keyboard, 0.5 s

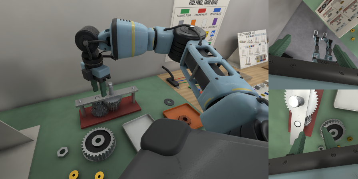R -144 310 419, 0 100 2, 77 1 -63, 44. L -415 95 -106, 0 100 0, 59 0 81, 110. Base. Head -54 36. Camera 494, 0 58 81, 100 0 0

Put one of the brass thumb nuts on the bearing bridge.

R> a25 f51 s104 q43 l1
